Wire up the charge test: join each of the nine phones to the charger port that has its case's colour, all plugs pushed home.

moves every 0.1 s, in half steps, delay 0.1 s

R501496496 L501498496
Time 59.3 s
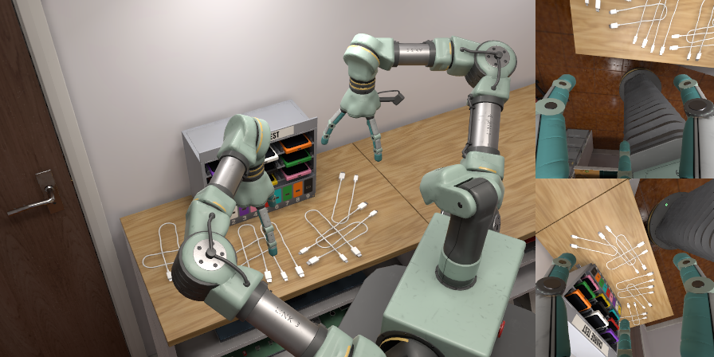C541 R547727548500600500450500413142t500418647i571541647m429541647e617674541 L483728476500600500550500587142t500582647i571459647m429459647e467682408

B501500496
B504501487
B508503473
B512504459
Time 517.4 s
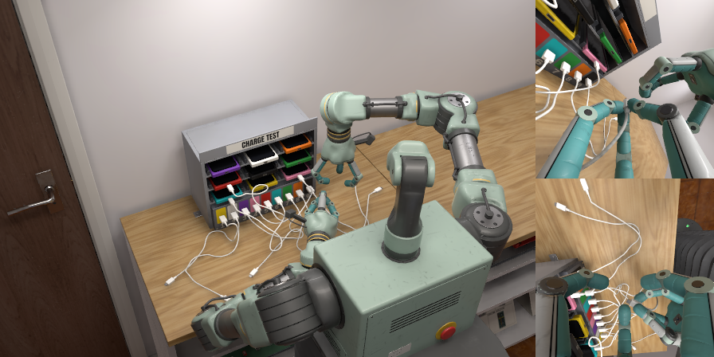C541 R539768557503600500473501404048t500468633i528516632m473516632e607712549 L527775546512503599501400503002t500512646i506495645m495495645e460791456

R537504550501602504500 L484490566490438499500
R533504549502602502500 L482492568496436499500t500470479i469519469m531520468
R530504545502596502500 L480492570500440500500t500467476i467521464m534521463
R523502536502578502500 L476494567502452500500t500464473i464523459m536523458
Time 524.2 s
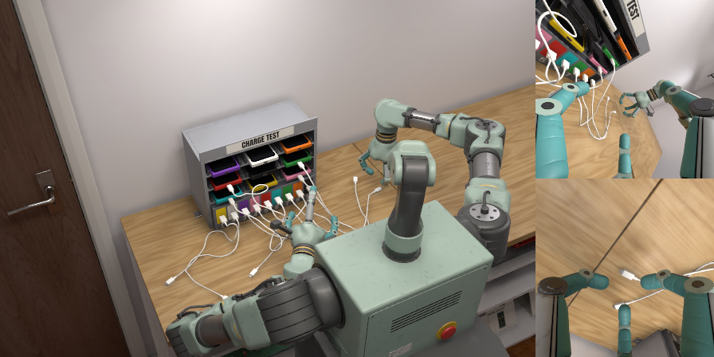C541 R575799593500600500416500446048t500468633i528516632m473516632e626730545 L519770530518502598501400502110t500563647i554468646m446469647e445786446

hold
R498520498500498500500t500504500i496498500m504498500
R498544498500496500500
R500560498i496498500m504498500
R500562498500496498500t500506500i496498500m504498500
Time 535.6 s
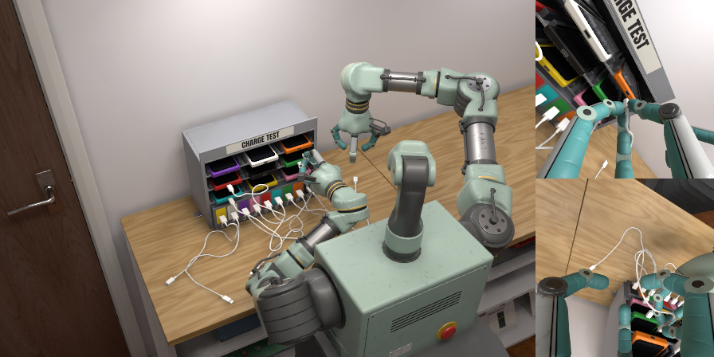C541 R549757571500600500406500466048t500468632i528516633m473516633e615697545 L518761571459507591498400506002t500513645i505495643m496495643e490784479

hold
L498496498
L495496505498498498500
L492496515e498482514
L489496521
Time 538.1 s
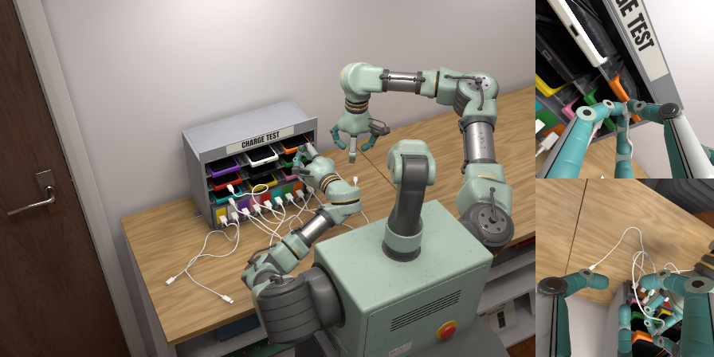C541 R549757571500600500406500466048t500468632i528516633m473516633e614697545 L514761578458505590498400504002t500511643i505494643m496494644e487780482

Lt500469477
hold
Le479474517
Le463452531
Le452430542
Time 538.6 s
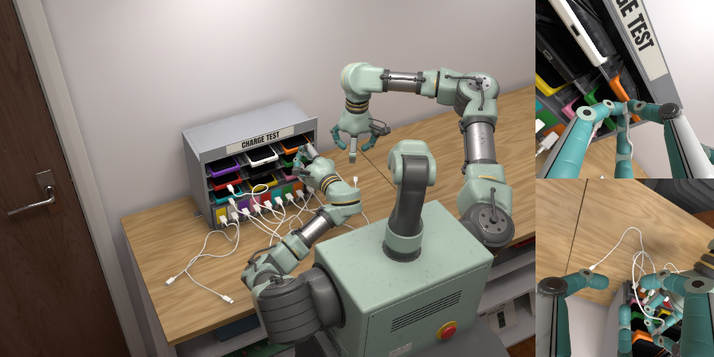C541 R549757571500600500406500466048t500468632i528516633m473516633e615697545 L514762578458504590498400504002t500512643i505494643m496494643e487779482

Le453420544
Le457412544
Le465410544
Le472408540
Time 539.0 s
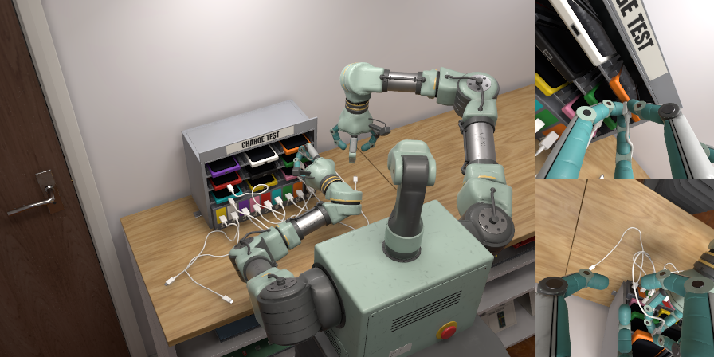C541 R549757571500600500406500466048t500468632i528516633m473516633e614697545 L514762578458504591498400503002t500512643i505494643m496494643e479768488

Le480404540
Le488400539
Le499396538
L498498498498500500500e505394535
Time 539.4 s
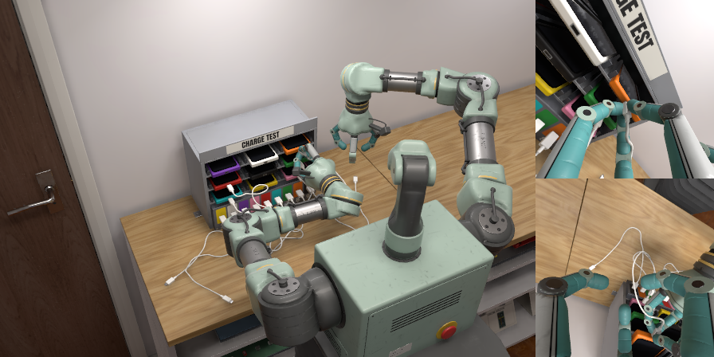C541 R549757571500600500406500466048t500468632i528516633m473516633e615697545 L514762578458504591498400503002t500512643i505494643m496494643e476754495

Le514392532
Le524390530
Le536384527
Le545384523
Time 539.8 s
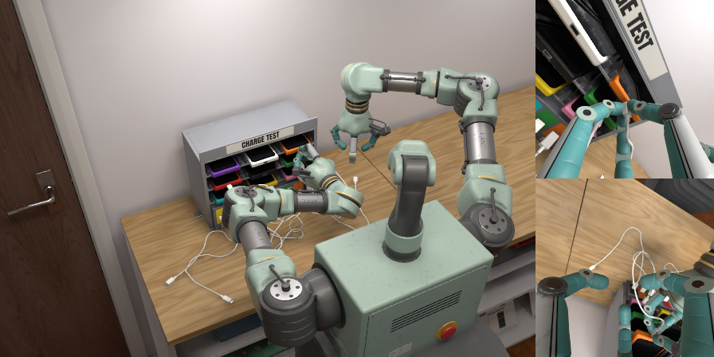C541 R549757571500600500406500466048t500468632i528516633m473516633e615697545 L514762578458504591498400503002t500512643i505494643m496494643e478733501

Lt500470479i468522465m533522463e552396520
Lt500489492i484512485m516513484
L497498495t500525504i520491504m481492503
Lt500544504i547475504m453475503
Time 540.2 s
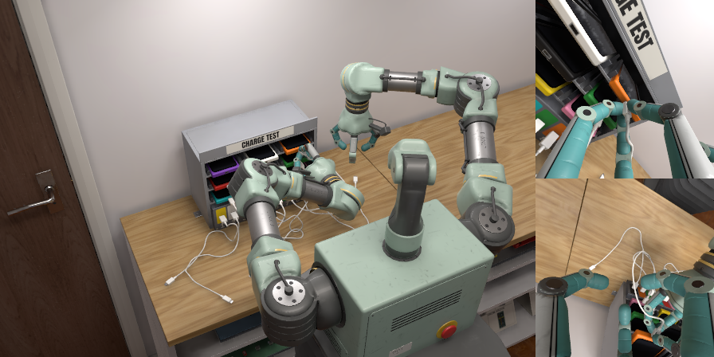C541 R549757571500600500406500466048t500468632i528516633m473516633e615697545 L514762578458504591498400504002t500512644i505494643m495495644e484721503

Lt500552502i549474504m451473504
Lt500534499m461478500
Lt500513498m482490498
Lm494497499
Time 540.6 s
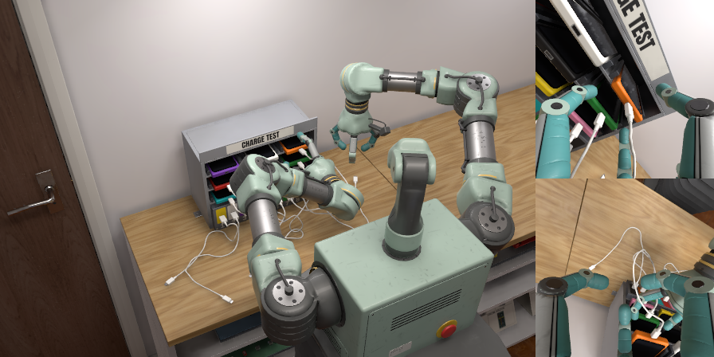C541 R549757571500600500406500466048t500468632i528516633m473516633e615697545 L514762578458505591498400504101t500562647i549472648m451471648e484720503

hold
hold
hold
hold
hold
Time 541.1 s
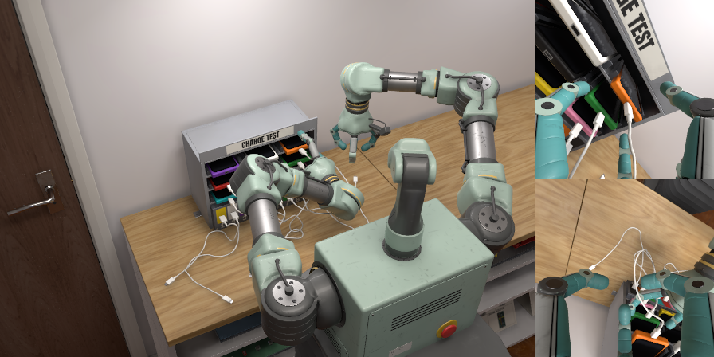C541 R549757571500600500406500466048t500468632i528516633m473516633e615697545 L514762578458505591498400504110t500563646i555469646m445468647e484720503

hold
hold
hold
hold
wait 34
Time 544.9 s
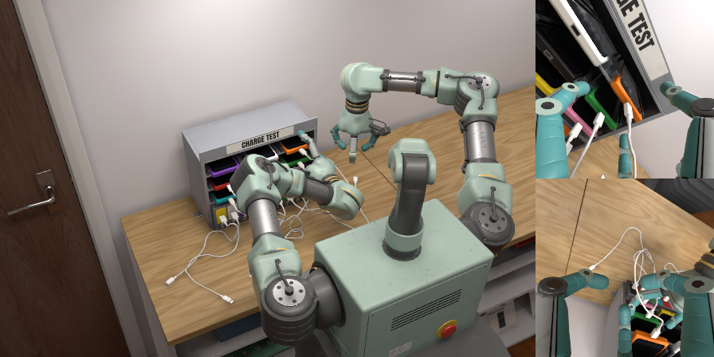C541 R549757571500600500406500466048t500468632i528516633m473516633e615697545 L514762578458505591498400504110t500563646i555469646m445468647e484720503

L501498494
L504496486
L510498473
L518496456496500499500
L527498435491500495500
R499498496502498500500 L534498416481500491500
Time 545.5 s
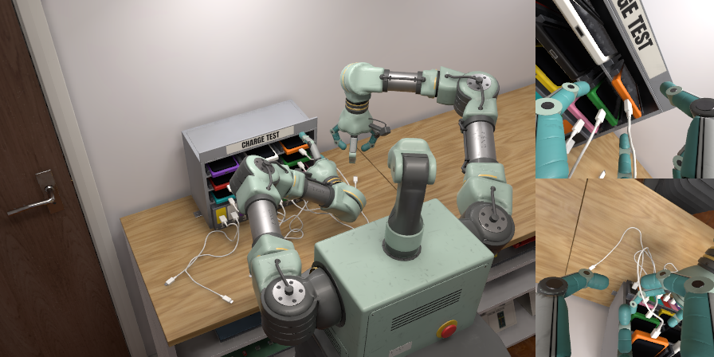C541 R549757571500600500406500466048t500468632i528516633m473516633e615697545 L515762575458505591498400505110t500563646i555469646m445468647e484721503

R495498491506492503500 L536500404472498482500e486516498
R492500485511484508500 L530504401467494473500
R483504475518468515500 L513508409469488459500e480496495
R479504467527454520500 L489510420475482448500e471472494
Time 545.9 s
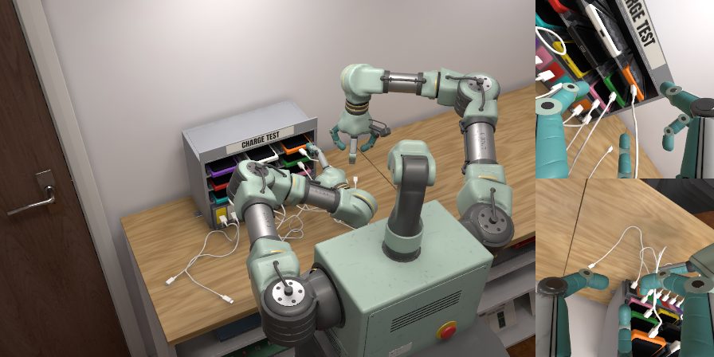C541 R548758570498600502407499463048t500468632i528516633m473516633e615698545 L521763562458520589490402517110t500563646i555469646m445468647e481724502

R472508458535440525500 L468514429481474437500e451468489
R468514453538434530500 L453522435484470429500e430484482
R467514451540430532500 L444522439487464423500e413502473
R465512450540430532500 L439522443487462423500
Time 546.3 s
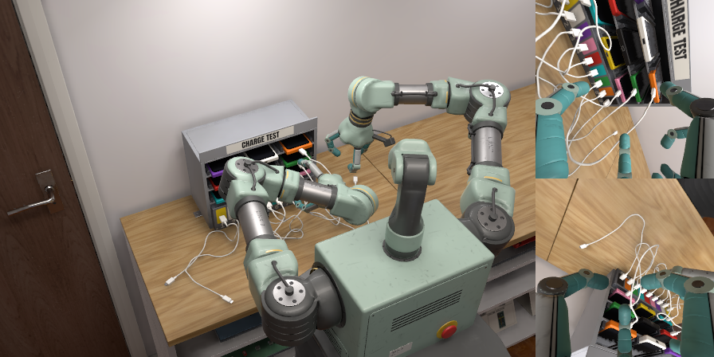C541 R544759565484597516421497438048t500468632i528516633m473516633e623703545 L518766550459544580458413526110t500563646i555469646m445468647e475720501

R465512450544432529500 L439522443486458425500
R467512451549434525500 L439522443486454429500
R464512454556438520500 L439522443483448433500
R462514458562442519500 L439524443481444435500
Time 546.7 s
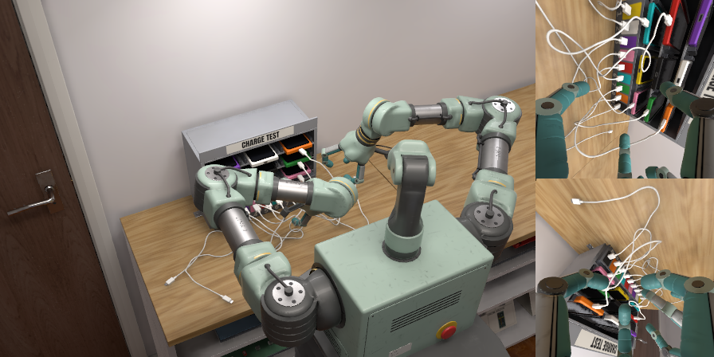C541 R538761558461588527450504414048t500468632i528516633m473516633e631714544 L508771541465565568422440518110t500563646i555469646m445468647e460721495

R456514467566446518500e511552495 L439524445481442439500e417522448
R453514475568448516500e509584493 L439524445478440440500
R450514483568448516500e503586490 L439524445478438442500
R450514485571450514500e504594488 L439522445477436446500
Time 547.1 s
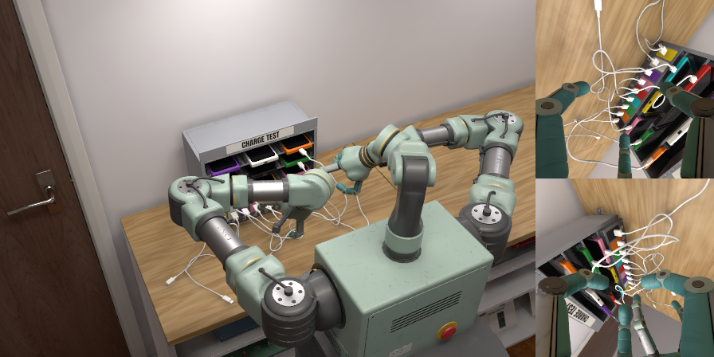C541 R531764554443572540476532408048t500468632i528516633m473516633e634724543 L499776532473582550404471495110t500563646i555469646m445468647e447723487

R450516481573454512500e498588488 L439526445475434452500
R451516475577460511500e490590486 L439524445472430458500
R452514465580468507500e476594486 L439524447469428463500
R454514457584474508500 L439524447467428465500
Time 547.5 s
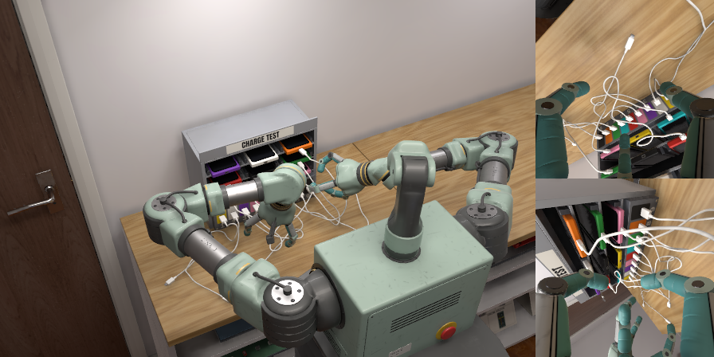C541 R523766552427551546496564423048t500468632i528516633m473516633e633738541 L490780523483594530407495463110t500563646i555469646m445468647e436725478

R456514451586478506500 L443524449468432469500
R459514446586480508500 L446522452470436471500
R468514443582482508500 L457518462477450477500
R479512438576484507500 L470512471484464484500
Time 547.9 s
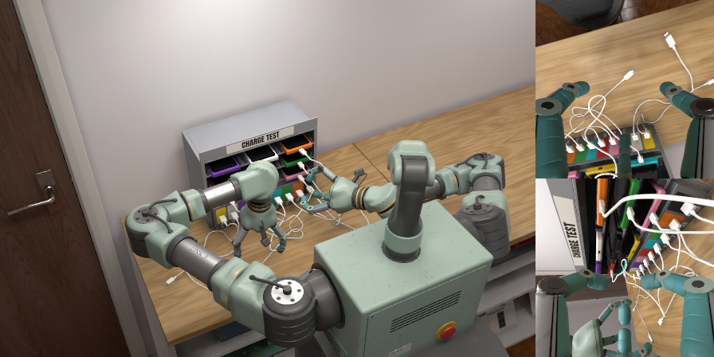C541 R516768545419525553502591459048t500468632i528516633m473516633e629754538 L481784515493599508428501431110t500563646i555469646m445468647e428725469

R500508429562486505500 L484506484491478491500
R516504428544490504500e507538477 L493502491
R520500444526494504500
hold
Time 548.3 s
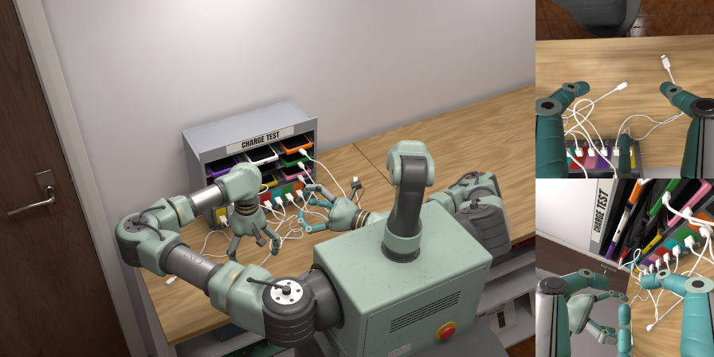C541 R514770535414504552502600494048t500468632i528516633m473516633e628764533 L477786512500600501440501420110t500563646i555469646m445468647e425726465

hold
R501498496502500500500
hold
hold
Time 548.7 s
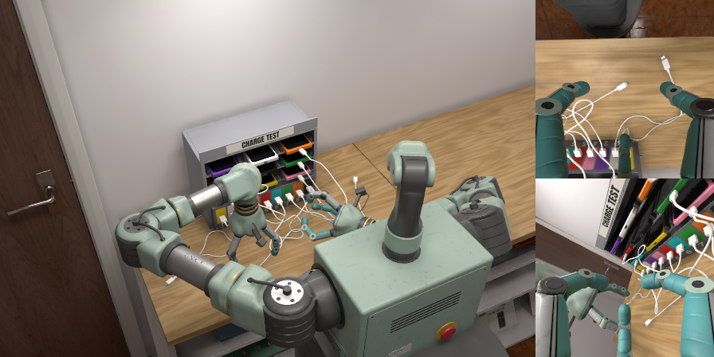C541 R515770531414501551501600500048t500468632i528516633m473516633e628766532 L477787511500600500440500420110t500563646i555469646m445468647e425726464

hold
hold
R502496498
R502498498
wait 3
Lt500501500i501499500m499500500
Lt500507502i505496501m495497501
Lt500513501i511493501m489494501
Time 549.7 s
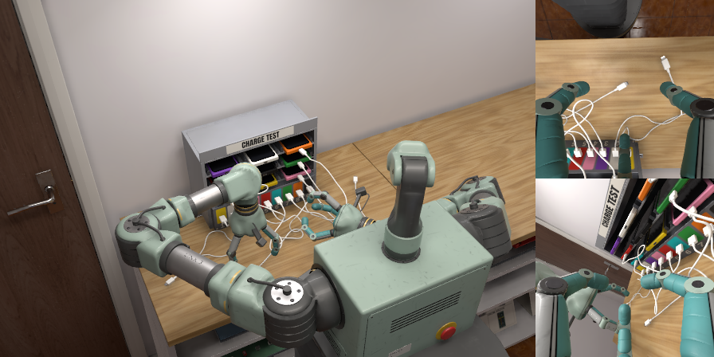C541 R516770531414501551501600499048t500468632i528516633m473516633e629765532 L477786511500600501440500420113t500565647i556468647m444468647e425726464

Lt500513501i514492500m486492500
Lt500511499i511494499m489493499
Lt500507499
hold
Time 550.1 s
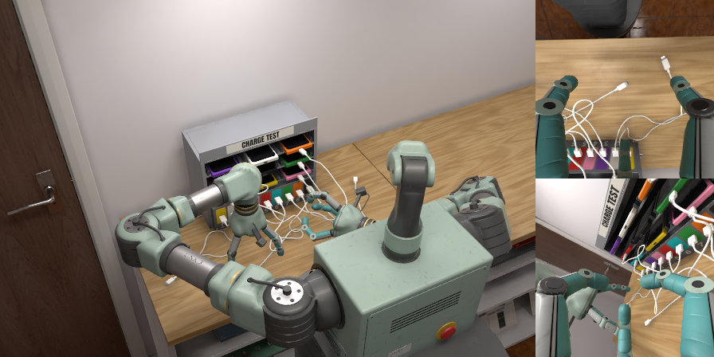C541 R516770531414501551501600499048t500468632i528516633m473516633e629765532 L477786511500600501440500420142t500579647i570460647m430460647e425726464

hold
Lt500501500
Rt500497503i502502503m497502503
Rt500486510i512507510m487507510
Rt500473514i528516515m471516515
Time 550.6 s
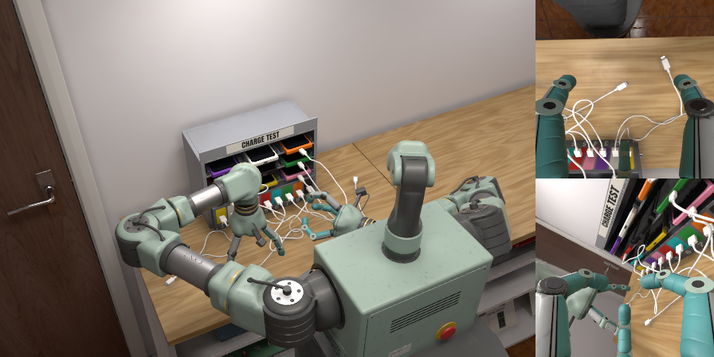C541 R516770531414501551501600499049t500468633i528516633m472516633e629765532 L477786511500600501440500420142t500582647i570459646m429459646e425726464

Rt500462512i537521511m462522511
Rt500464505i528516505m472516505
Rt500475500i519511499m482511499
hold
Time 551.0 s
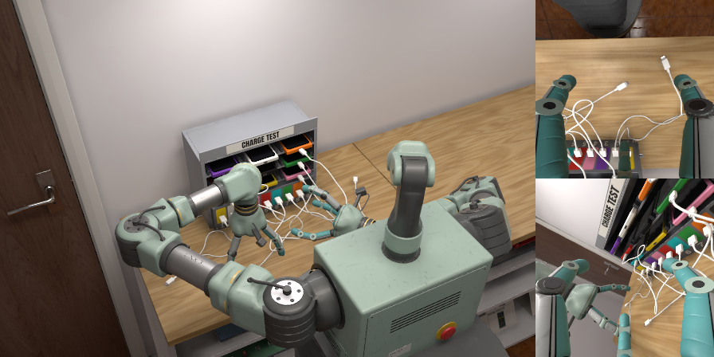C541 R516770531414501551501600499128t500430648i563536648m436536648e629765532 L477786511500600501440500420142t500582647i570459646m429459646e425726464

Rt500496499
Rt500501500i499500500m500500499 Lt500499500i499501500m501501500
R498496498t500514500i491495500m508495500 L500498498t500490500i491505500m508505500
R496496499t500513500i490494500m510494500 L500500498t500488500i489506500m510506500
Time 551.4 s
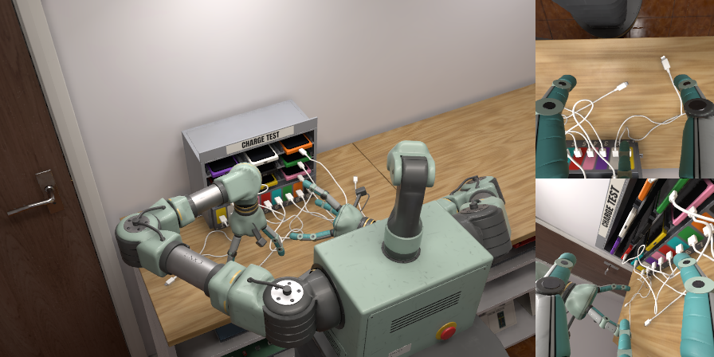C541 R516770531414501551501600499142t500419647i570540647m430540647e629765532 L477786511500600501440500420142t500582647i570460646m430459647e425726464

R492496497t500511500i491495500m510494500 L500504498t500489500i490506500m510506500
R488498496t500506499i491495499m509495499 L500508498t500492500i490506500m509506500
R489498492t500505500i490495500m510495500 L500510498t500494500i490506500m510506500
R491498491t500504500i490494500m510494500 L500512498t500495500i490506500m510506500
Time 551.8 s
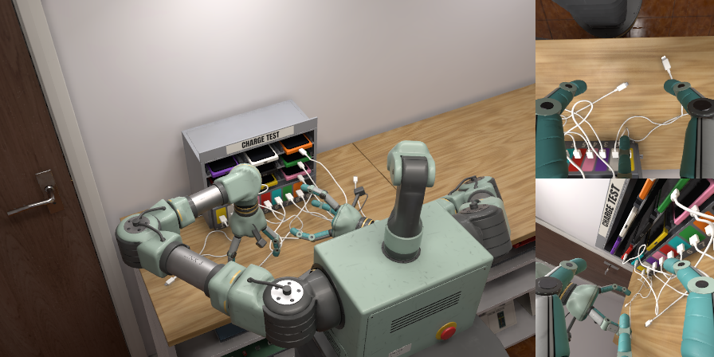C541 R514770531414501551501600499116t500434647i557533647m443533647e628766533 L477788511500600500440500420117t500567647i556468647m443467647e425726464

Rt500505500i490494500m511494500 L500512498t500494500i490506500m510506500
Rt500507500i490494500m510494500 L500514498t500493500i490506500m510506500
Rt500508500i490494500m510494500 L502514498t500492500i490506500m510506500
Rt500508500i490494500m510494500 L502516498t500492499i490506496m510506498
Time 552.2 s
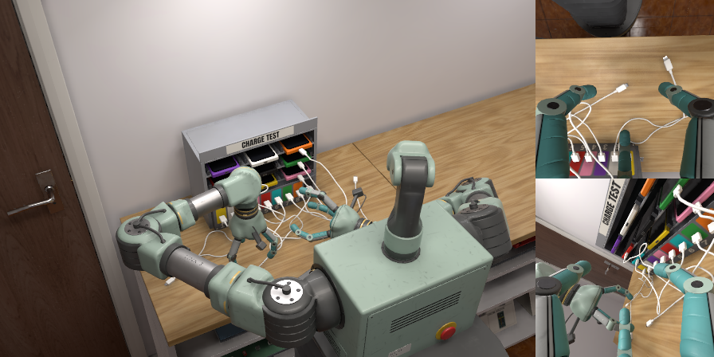C541 R513770531414501551501600499094t500441647i545526647m455526647e626767533 L477790511500600501440500420093t500560647i544475647m455474647e425728464

Rt500508500i490494500m510494500 L500516498t500491500i490506492m510506494
Rt500508500i490494500m510494500 L500514498t500491500i489506488m510506490
Rt500508500i490494500m510494500 L500514498t500491500i495502494m510505488
Rt500511500i490494500m509495500 L501514496t500488494i496502494m504502494
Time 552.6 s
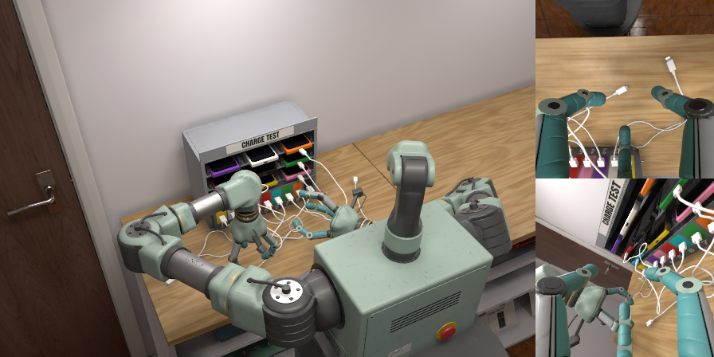C541 R513770531414501551501600499070t500450647i534520647m466519647e626767533 L477793512500600500440500420066t500549647i531482637m468482640e425730464

Rt500512500i495497500m505497500 L500514498t500488490i498501496m503502495
Rt500512500i496498500m503498500 L500514498t500489488m501501498
Rt500506500 L500514498t500490493i495503497m505503496
Rt500503499i493496498m506496498 L500516498t500486498i485509492m515509492
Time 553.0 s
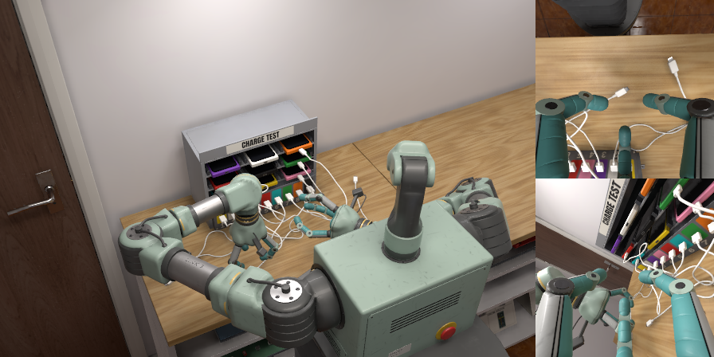C541 R513770530414501551501600499049t500465647i527515647m473515647e626767533 L477796511500600500440500420049t500533635i527484632m473484633e425732464

Rt500505500i499500500m501500500 L500514498t500501500i501500500m500499500
Rt500505499i497498499m504498499 L502514498t500500498i501500501m499499501
Rt500508498i494496498m507496498 L502510498t500506498i508495504m492495504
Rt500502500i500499500m501500500 L502508498
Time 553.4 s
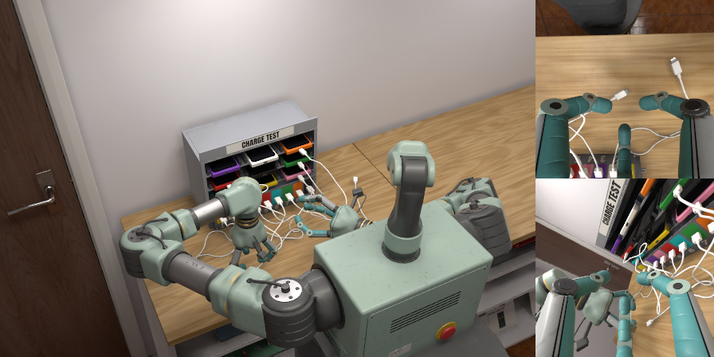C541 R513770530414501551501600499041t500469646i524514646m476514646e626767533 L477798511500600500440500420042t500530634i524486631m476486631e425734464

Ri503502501m496502501 L500504498t500501499
Rt500498501 Lt500500499
Rm496502501
hold
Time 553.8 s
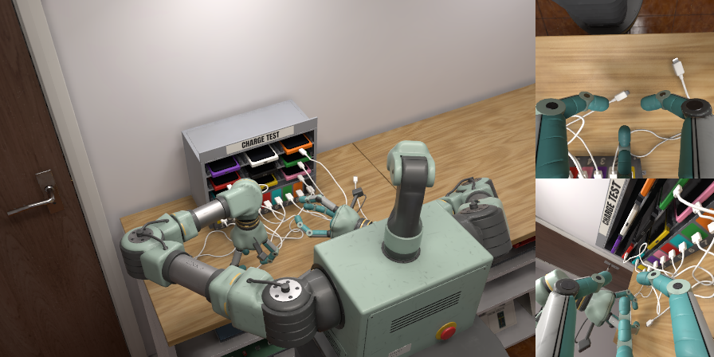C541 R513770531414501551501600499043t500470647i525514646m475515646e626767533 L477799511500600500440500420048t500532633i527484633m473484633e426735464

hold
L500520498498500500500t500496500i496503500m504503500
L500544498e508544497
L502560498498498500500i496503500m505503500
L502560498t500494500i495503500m505503500
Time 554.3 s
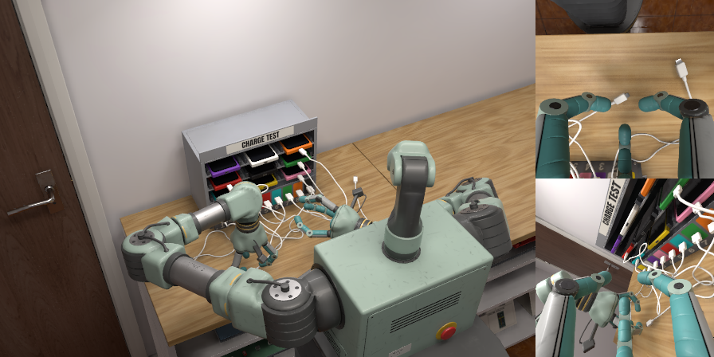C541 R513770531414501551501600500044t500470647i525515647m474515647e626767533 L477803511500600500440500420041t500529633i524486633m476486633e426737464

L500548498t500494500i495502500m505502500
L501536496i495502500m505503500
L501522496t500497500i495503500m505503500
L502514498t500497500i496503500m505503500
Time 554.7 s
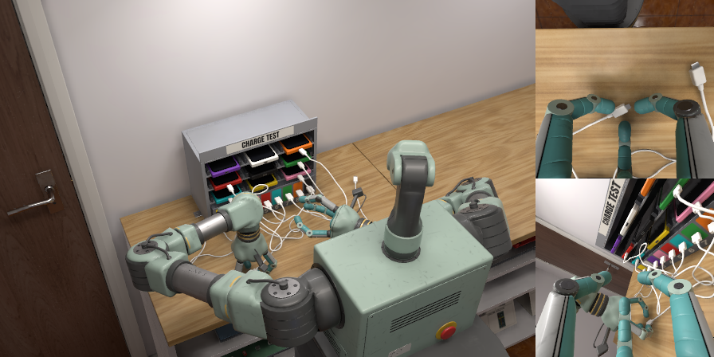C541 R513770531414501551501600499044t500470647i525515647m474515647e626767532 L477811511500600499441499419029t500523633i519489633m481489633e427744463

Lt500497500i496503500m505503500
Lt500496500i495503500m505503500
Lt500496500i495502500m505503500
L500498498t500496500i495503500m505503500
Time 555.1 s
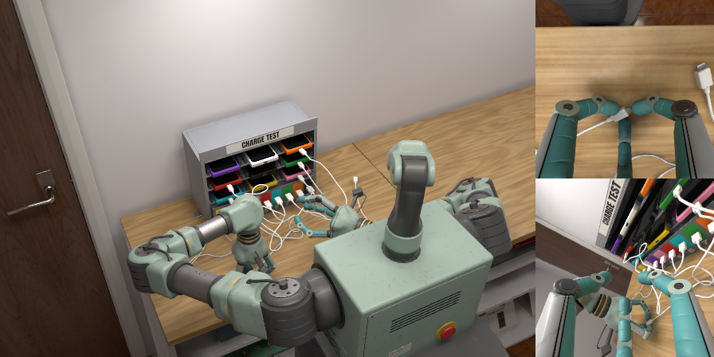C541 R513770531414501551501600499044t500470647i525515647m474515647e626767532 L477812511500600499441500419018t500519633i514492633m487492633e428745463

Lt500496500i500500499m500500499
Lt500500499i498501498m502501498
Lt500498498i494503496m506503496
Lt500496497i491504495m509505495
